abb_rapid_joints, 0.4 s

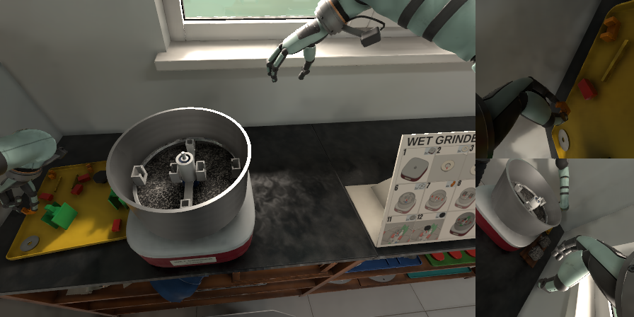R joints 102 60 -72 71 151 -85 -37, 599 -163 331, 21 0 -98, -1 100 0, 50, tips 12 8 104, 18 70 105, 4 71 105. L joints 71 69 -84 67 109 -120 144, 467 533 46, -42 -3 -91, 7 -100 0, 11, tips 13 -22 104, 13 -54 106, 5 -37 62. Torso joints 220. Base. Camera 159 -6 560, 65 -7 -75, -8 -100 1
T_ROB_R: MoveAbsJ [102.1,60.5,-71.9,71.2,150.5,-85.1,-37.2], vmax, fine, tool0;
T_ROB_R: g_MoveTo 50.4;
T_ROB_R: Set_thumb [12.3,7.7,104.2];
T_ROB_R: Set_index [17.7,70.4,105.1];
T_ROB_R: Set_middle [3.9,71.1,105.0];
T_ROB_L: MoveAbsJ [70.8,68.8,-84.0,67.1,109.4,-120.3,143.7], vmax, fine, tool0;
T_ROB_L: g_MoveTo 11.2;
T_ROB_L: Set_thumb [12.8,-21.8,104.5];
T_ROB_L: Set_index [13.0,-54.4,105.5];
T_ROB_L: Set_middle [5.4,-36.7,61.5];
Set_torso [220.3];
Set_base [0.0,0.0,0.0];

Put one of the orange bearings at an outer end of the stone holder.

T_ROB_R: MoveAbsJ [102.0,60.4,-71.9,71.1,150.5,-85.1,-37.3], vmax, fine, tool0;
T_ROB_R: g_MoveTo 50.6;
T_ROB_R: Set_thumb [12.4,7.8,104.3];
T_ROB_R: Set_index [17.6,70.3,105.1];
T_ROB_R: Set_middle [3.9,71.4,105.4];
T_ROB_L: MoveAbsJ [81.8,78.0,-85.3,91.7,117.0,-132.6,150.3], vmax, fine, tool0;
T_ROB_L: g_MoveTo 0.0;
T_ROB_L: Set_thumb [13.6,-29.8,102.3];
T_ROB_L: Set_index [13.8,-46.1,103.4];
T_ROB_L: Set_middle [5.4,-36.8,57.3];
Set_base [0.1,-0.1,0.0];
